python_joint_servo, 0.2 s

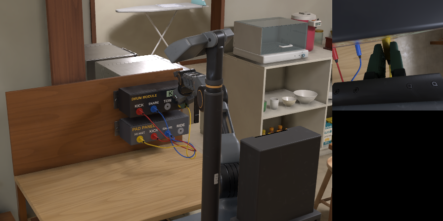R joints 17 40 58 -6 44 -19, 709 -211 252, 56 -24 -79, -1 -96 29, 12. Torso joints 438. Base. Camera -1196 965 987, 82 -47 -33, -49 -87 0
arm.servo_j([0.294, 0.705, 1.021, -0.103, 0.769, -0.326])
arm.gripper.move(0.012)
torso.move(0.438)
base.move(0.000, 0.000, 0.000)

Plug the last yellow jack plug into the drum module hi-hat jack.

arm.servo_j([0.294, 0.701, 1.027, -0.104, 0.767, -0.325])
arm.gripper.move(0.034)
